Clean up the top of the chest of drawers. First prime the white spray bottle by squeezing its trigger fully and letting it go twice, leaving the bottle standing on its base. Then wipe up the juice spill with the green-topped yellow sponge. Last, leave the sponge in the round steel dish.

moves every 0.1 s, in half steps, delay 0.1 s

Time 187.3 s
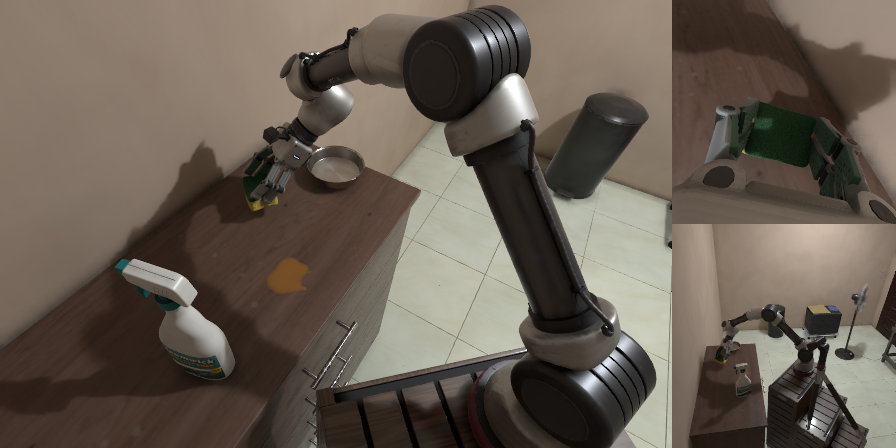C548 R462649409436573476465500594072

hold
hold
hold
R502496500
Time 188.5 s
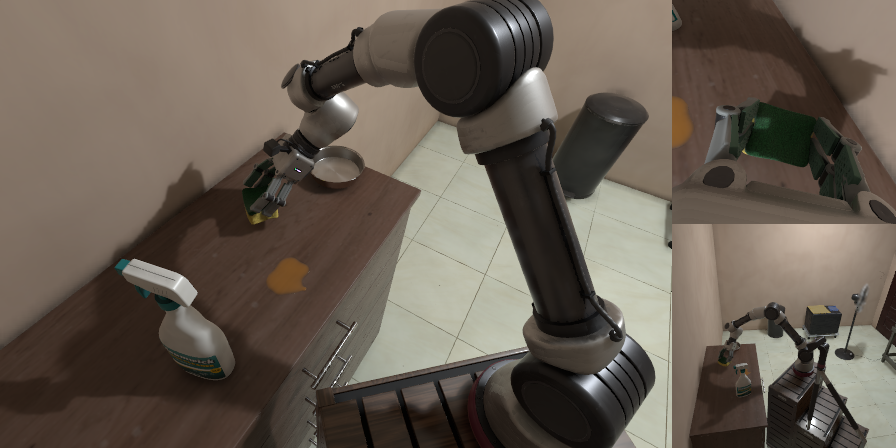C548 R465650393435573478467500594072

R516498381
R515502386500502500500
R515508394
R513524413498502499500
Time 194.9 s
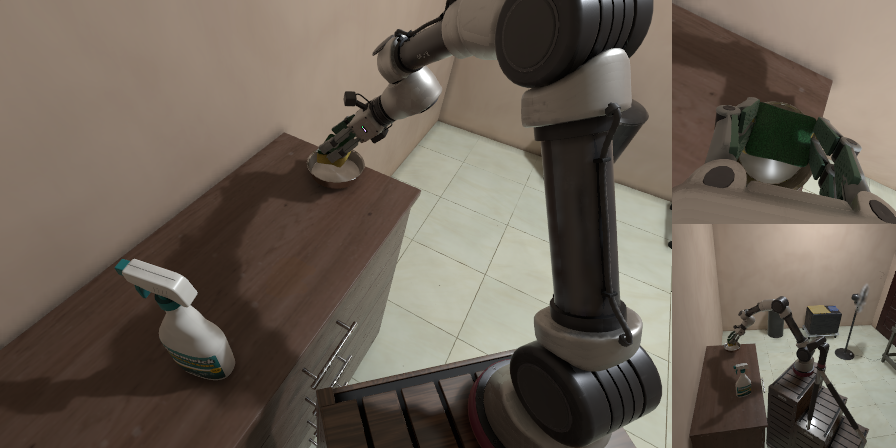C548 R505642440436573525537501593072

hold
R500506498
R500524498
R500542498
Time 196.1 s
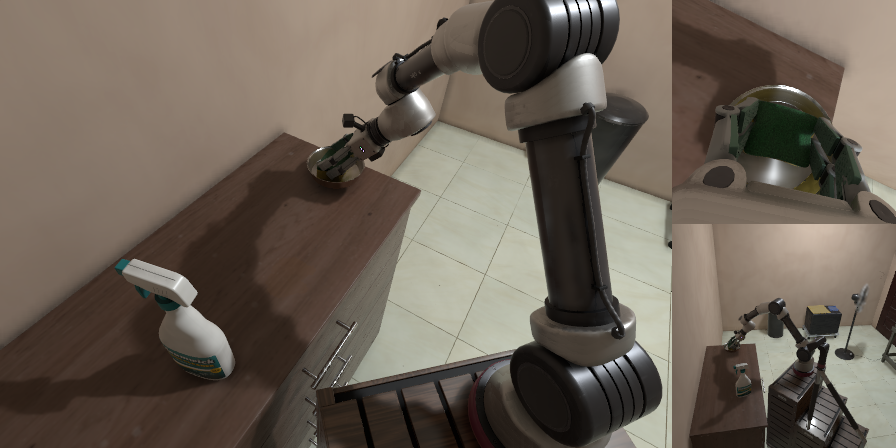C548 R505656440436573525537500593072

hold
hold
hold
hold
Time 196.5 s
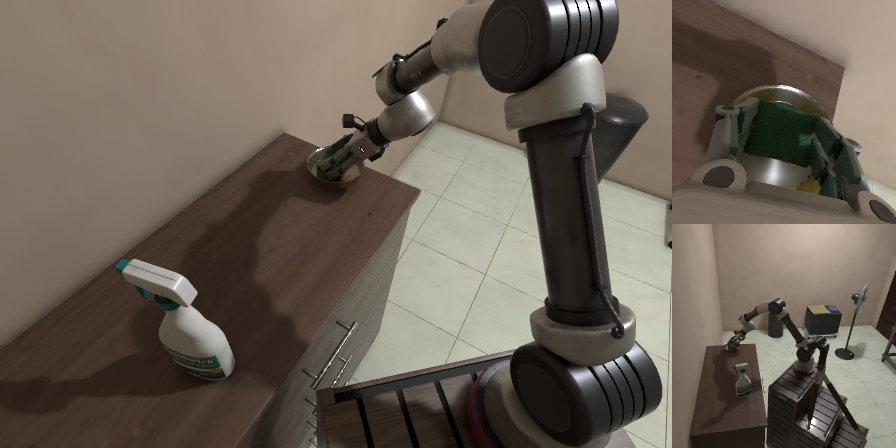C548 R505656440436573525536500593080

hold
hold
hold
R500480498
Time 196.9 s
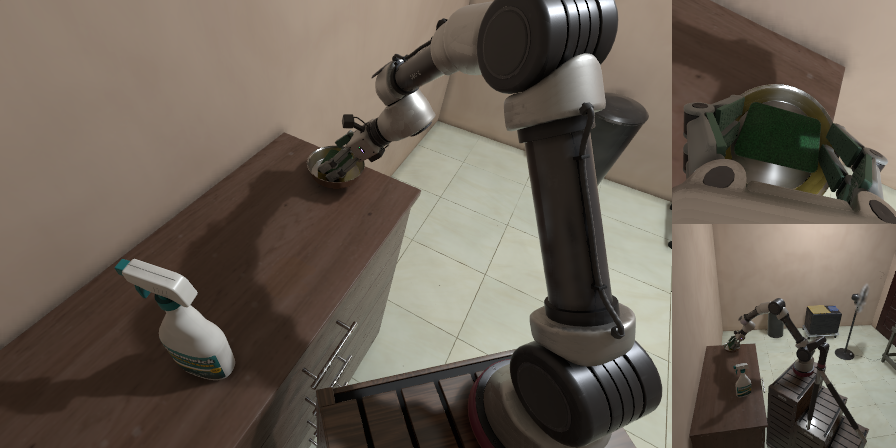C548 R505656440436573525536500593101

R501454498
R513428493500500500503
R533414484500500502500
R550414478501500504505
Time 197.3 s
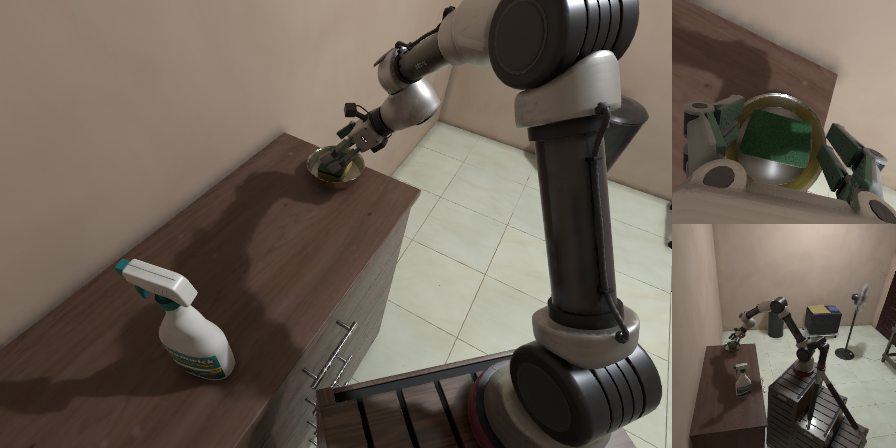C548 R508644439436573525537500593101

R556424477
R548440479500500502500
R537456481500500502500
R524472488
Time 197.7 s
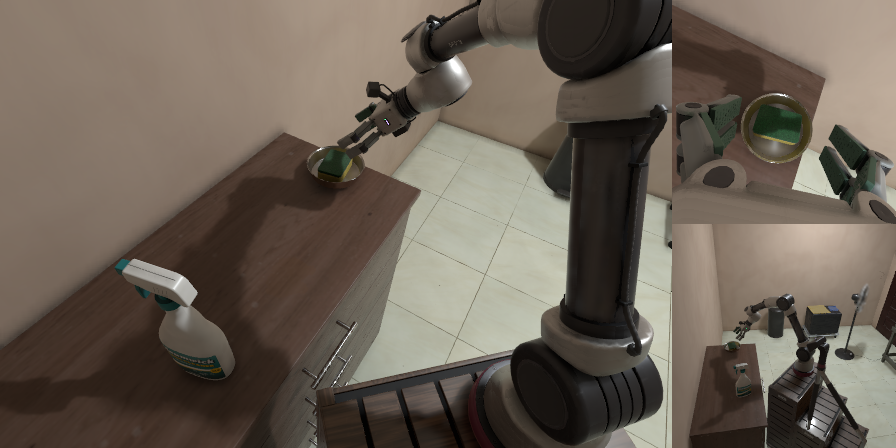C548 R517633435435571526537500593105

hold
hold
hold
hold
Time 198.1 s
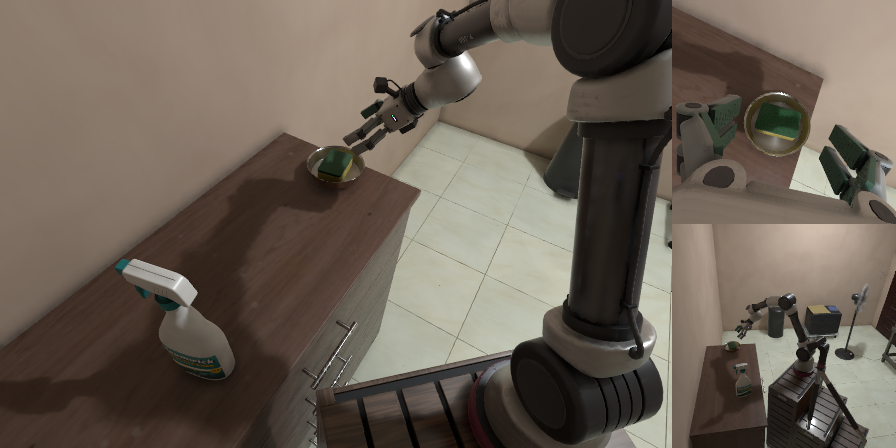C548 R519631435434571526537500593105

hold
hold
hold
hold
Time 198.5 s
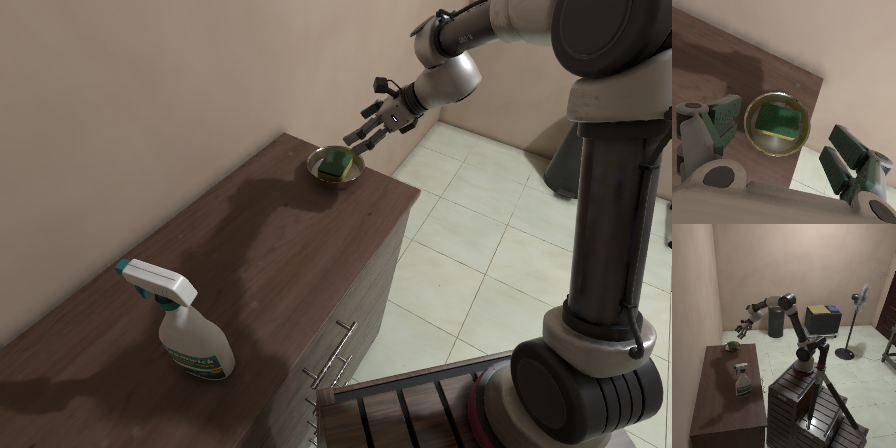C548 R519631435434571526537500593105

R497496497
hold
hold
hold
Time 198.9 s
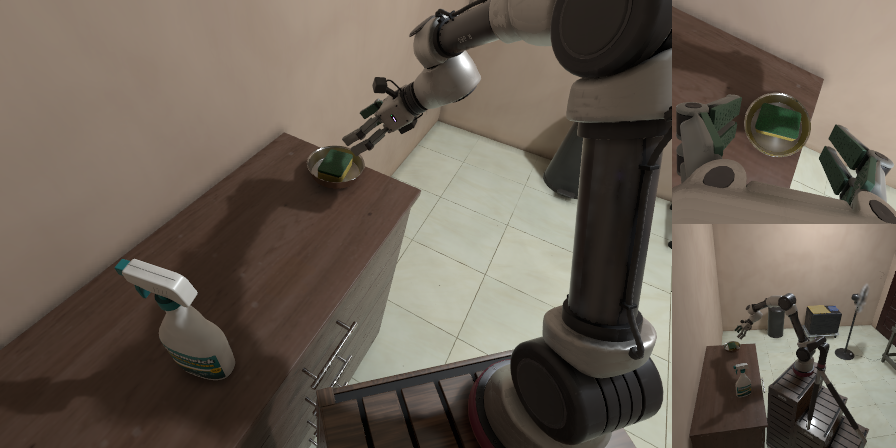C548 R519631435434571526537500593105

hold
hold
hold
hold
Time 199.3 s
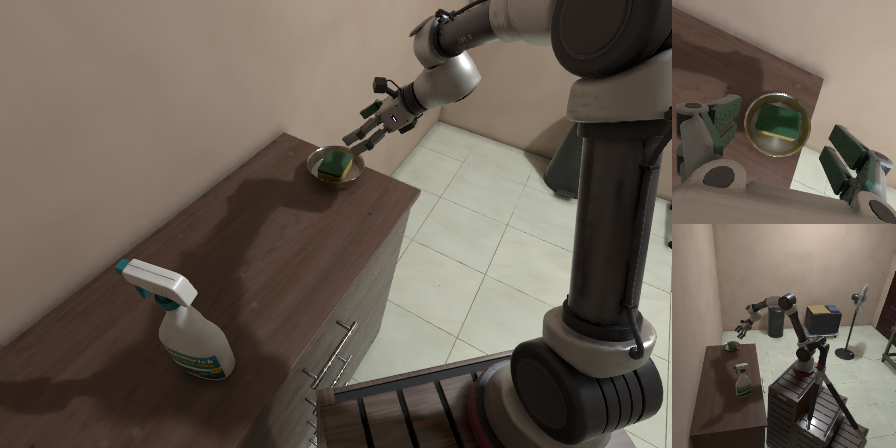C548 R519631435434571526537500593105

hold
hold
hold
hold
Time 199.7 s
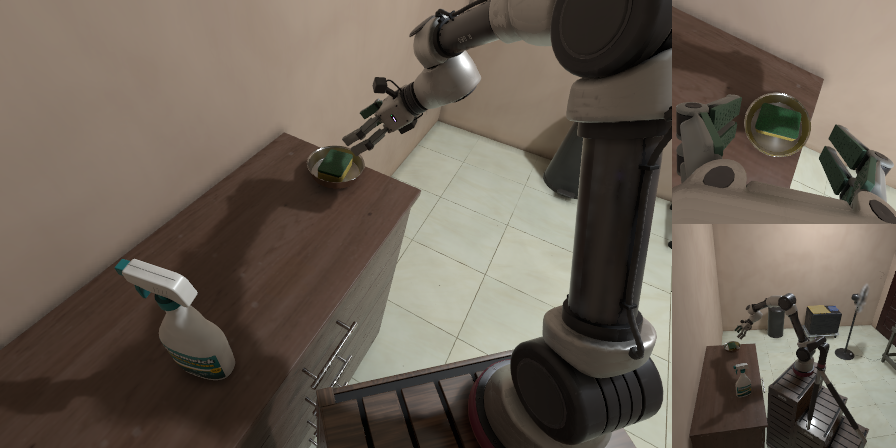C548 R519631435434571526537500593105

hold
hold
hold
hold
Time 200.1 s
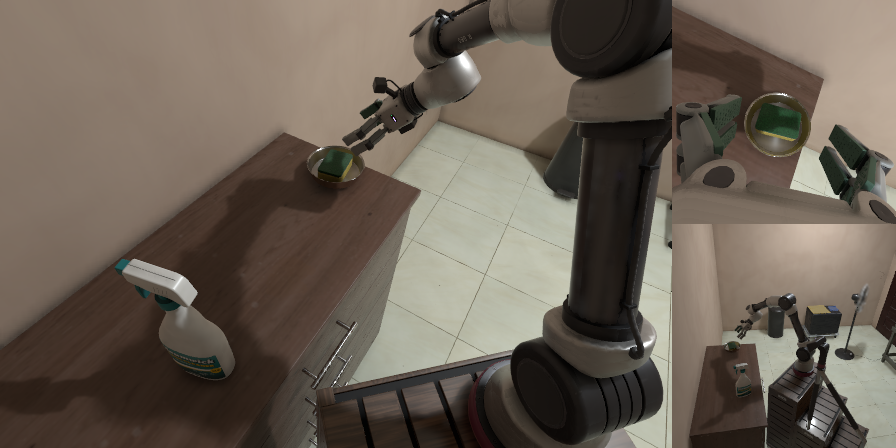C548 R519631435434571526537500593105

done
